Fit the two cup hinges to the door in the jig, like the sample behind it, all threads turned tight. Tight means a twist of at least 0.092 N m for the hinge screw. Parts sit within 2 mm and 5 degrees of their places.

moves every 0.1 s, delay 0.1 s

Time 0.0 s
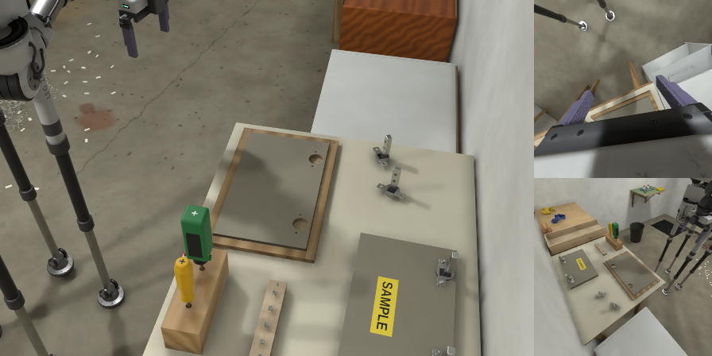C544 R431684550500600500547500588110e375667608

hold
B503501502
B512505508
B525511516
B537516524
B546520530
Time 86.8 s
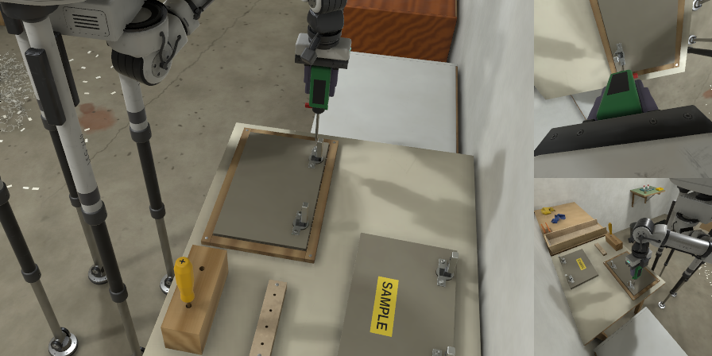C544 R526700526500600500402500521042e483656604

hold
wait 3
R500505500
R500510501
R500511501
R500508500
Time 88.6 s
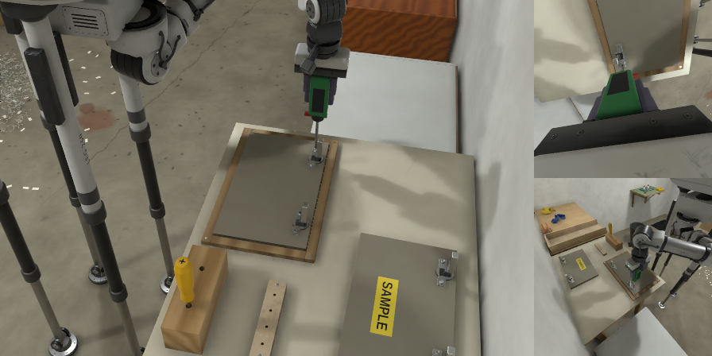C544 R526706526500600500402500521042e483659605

R500512500
R500512500
R501513500
R501513500
R501513500
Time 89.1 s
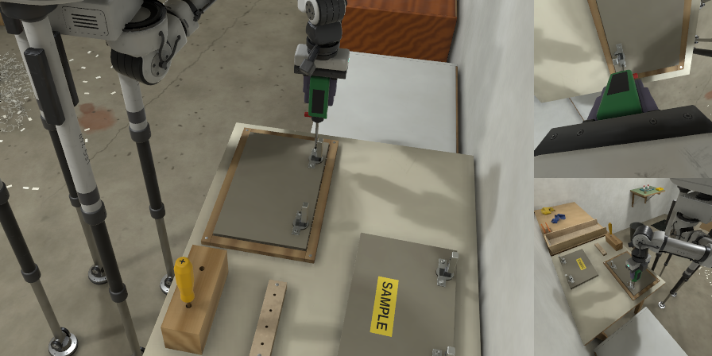C544 R526707526501600500402501521042e483659605

hold
R500513500
hold
hold
hold
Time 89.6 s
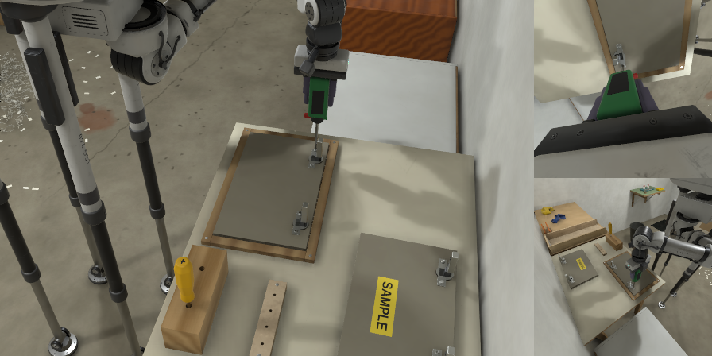C544 R526707526501600500402501521042e483660605

hold
hold
hold
hold
hold
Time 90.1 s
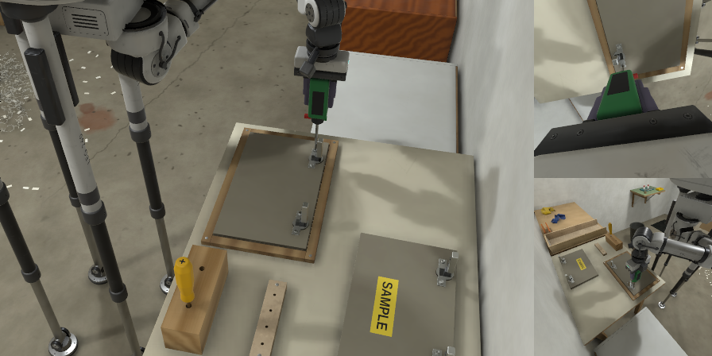C544 R526708526501600500402501520042e483660605

hold
hold
hold
hold
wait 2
R501509500500499501500
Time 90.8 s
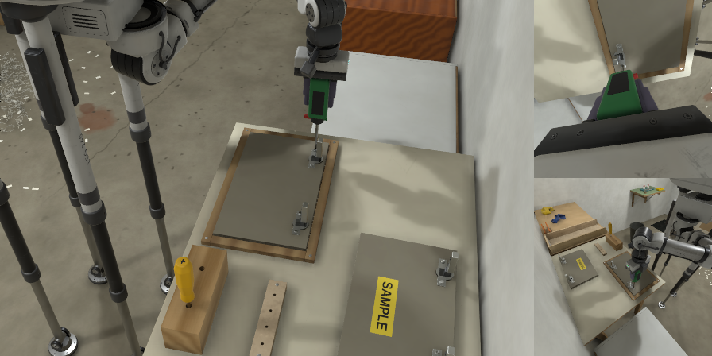C544 R526708526500600500402501519042e483660605

R501507500500496501500
R500499500
R498490499
R491481498
R483476494
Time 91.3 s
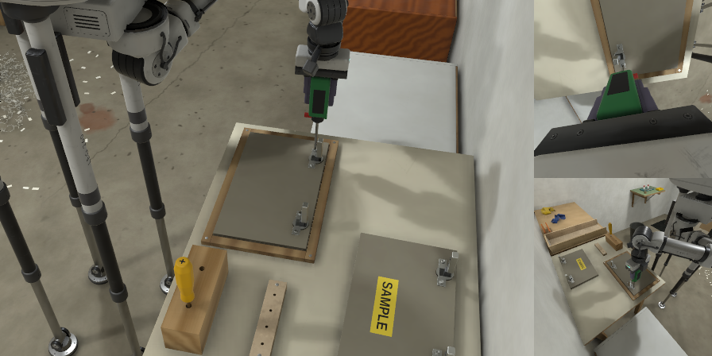C544 R526706526500600500401500516042e483659605

R476480480500501500500
R472485465500502500500
R471489456500502500500
R471491453500502500500
R472493452500502500500e527490465
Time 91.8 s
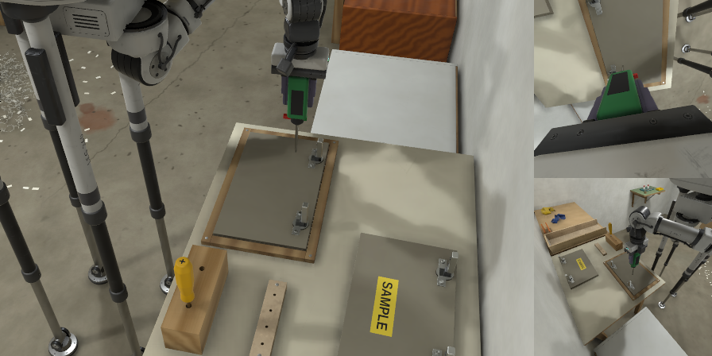C544 R512697511500600500402500518042e487651599

R473493452e531498461
R473494452e528496459
R473494452e529500453
R474493452500501500500e526498450
R474493451e523498447
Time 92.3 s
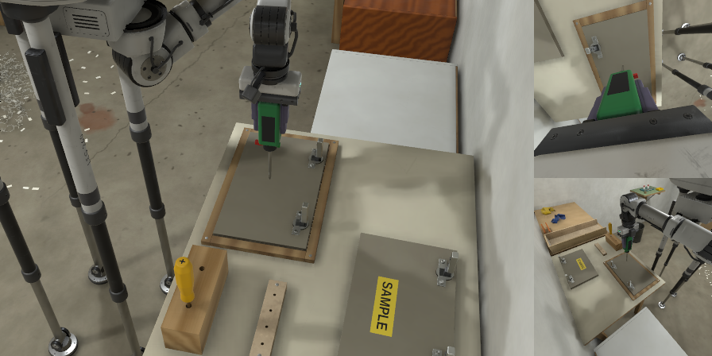C544 R497694485500600500402500520042e501647577

R473494452e520500445
R473494452e515499444
R474494452e512503442
R473494452e507502442
R473495452
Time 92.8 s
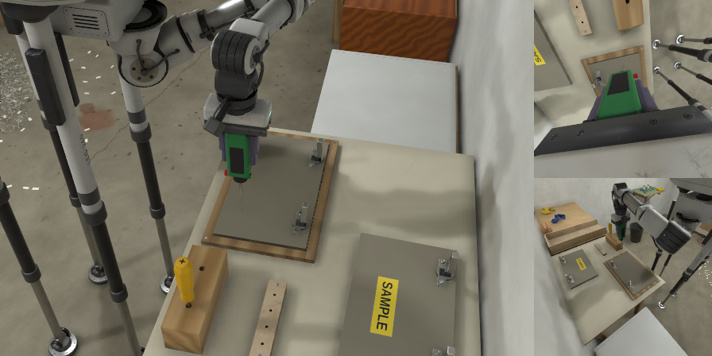C544 R483691459500600501402500521042e511647547

R474495452
R475495454e496505445
R477496458e495510449
R481499466
R486500476
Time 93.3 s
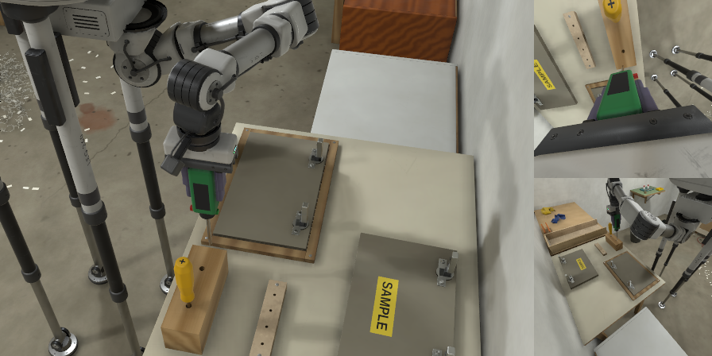C544 R469689435500600501402500521042e509647517

R492500485
R496501491
hold
hold
R500499500
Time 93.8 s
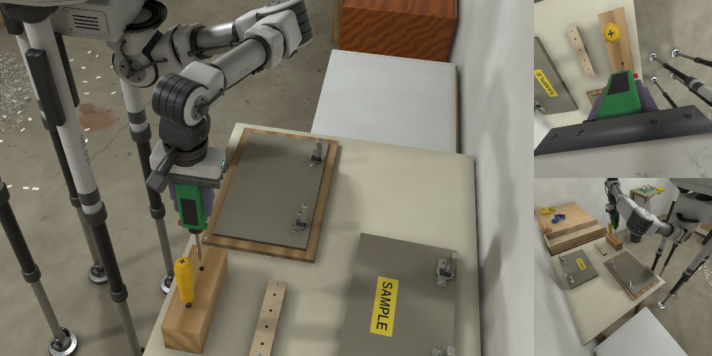C544 R466690429500600500402500521042e506647508

R500499500
hold
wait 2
R501507500
R501514499
R501517499
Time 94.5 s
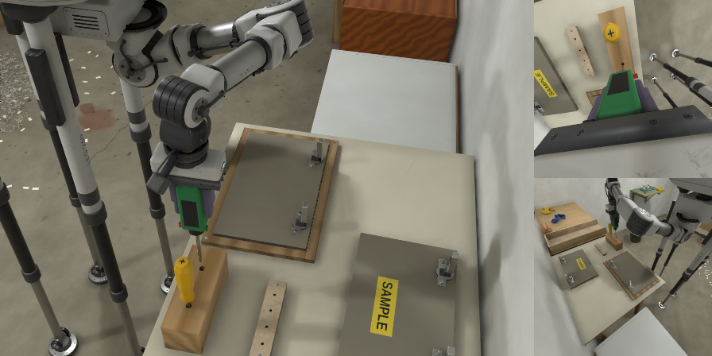C544 R466692429500600500402500521042e507647508

R500515500
R500516500
R500519500
R500523501
R500535500
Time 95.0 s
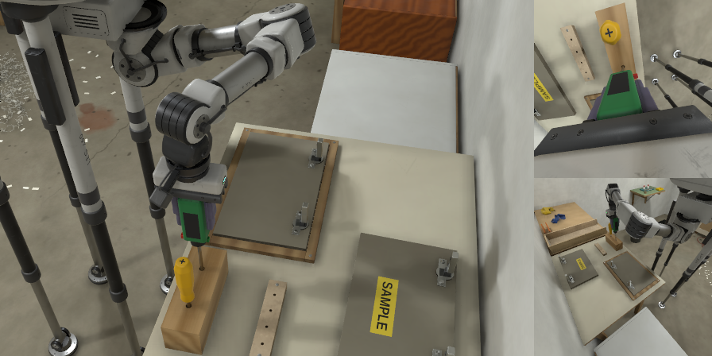C544 R466698429501600499402501520042e508651508

R501544499
R502532499
R499507501
R499500501
R500499499
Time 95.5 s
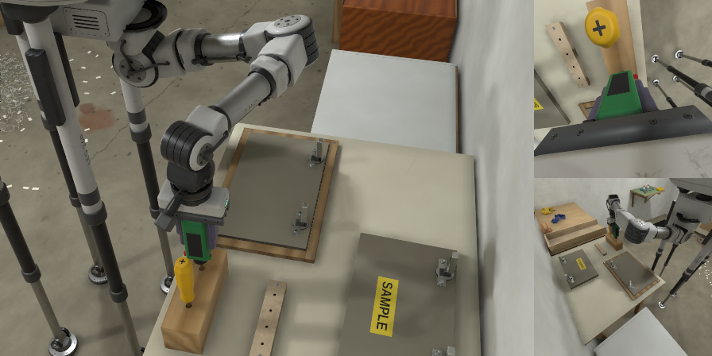C544 R466712429500600500402500521042e510657508

hold
hold
hold
hold
R500498500
hold
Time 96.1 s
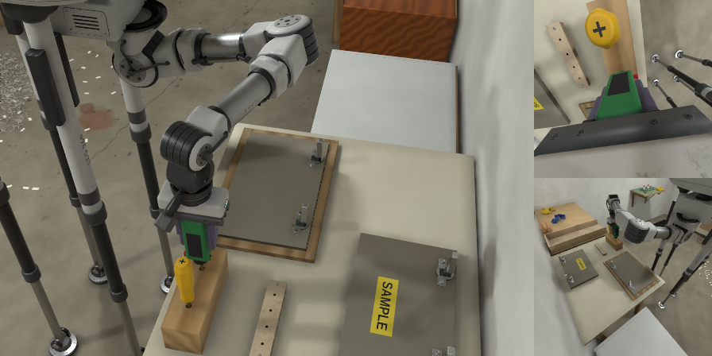C544 R466712429500600500402500521042e510656508

hold
hold
R500500500500500500524
hold
hold
hold
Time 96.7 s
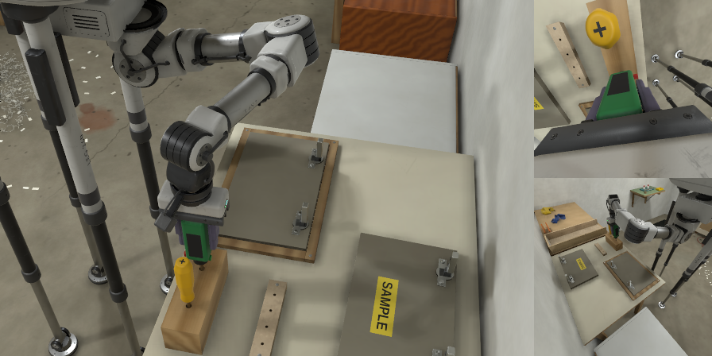C544 R466712428500600500402500521053e510656508

hold
hold
R500498500
R500488500
R500475500
R500461501
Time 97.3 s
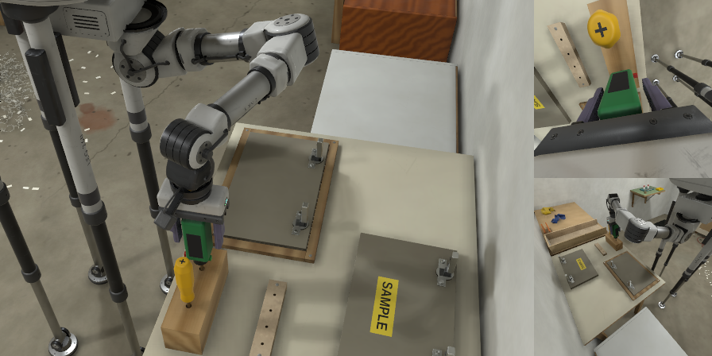C544 R466709428500600500402500521066e510655508

R499453501
R496454504
R492462509
R484474521
R476484530
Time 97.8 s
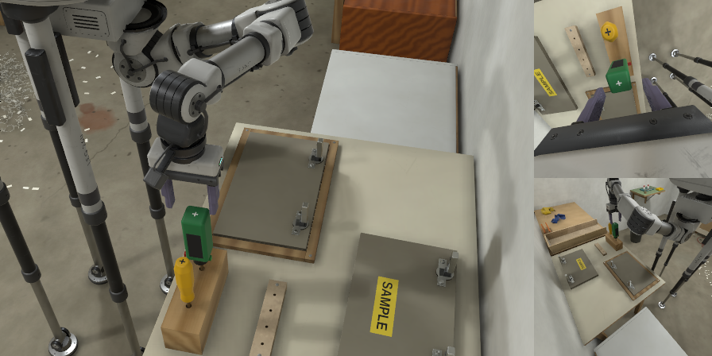C544 R464688430500600500402500521066e506645509

R478492528
R484496520
R492499510
R497500503
hold
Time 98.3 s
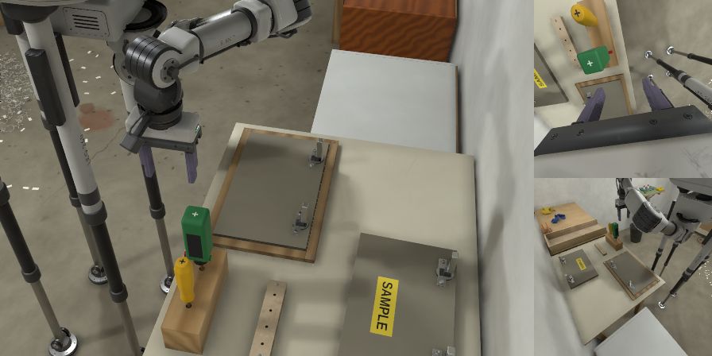C544 R455683442500600500402500520066e506641516

hold
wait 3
R500501500
hold
hold
hold
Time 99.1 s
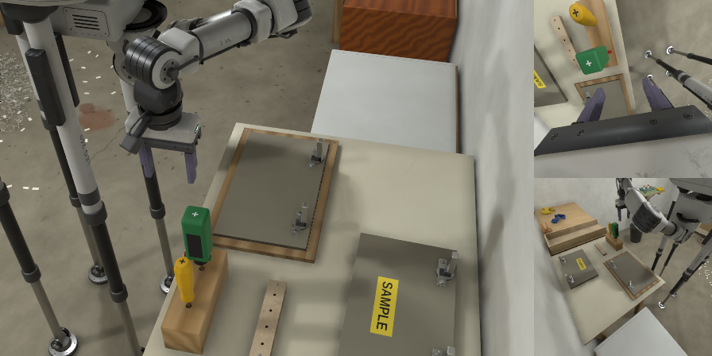C544 R455683442500600500402500521066e506641516

hold
hold
hold
hold
hold
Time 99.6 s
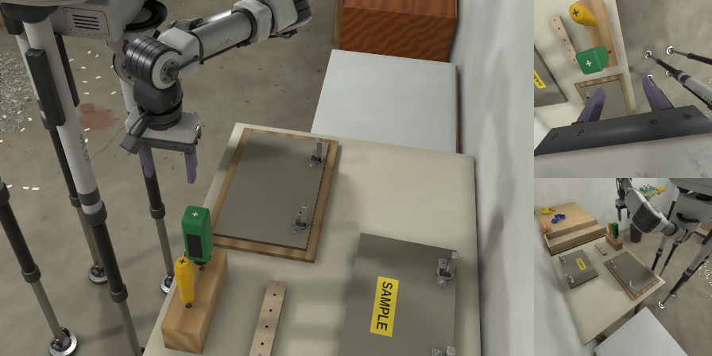C544 R455683442500600500402500521066e506641516

hold
hold
hold
hold
hold
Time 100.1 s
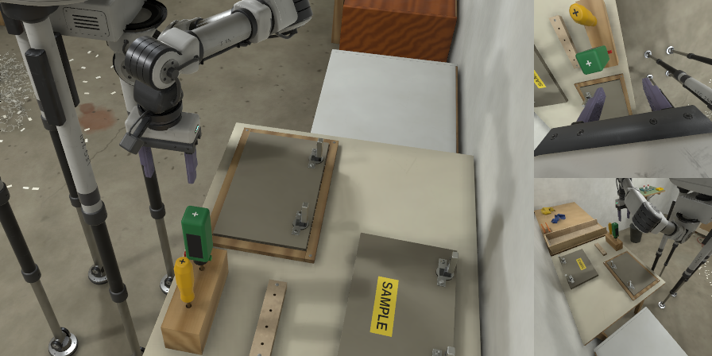C544 R455683442500600500402500521066e506641516

done
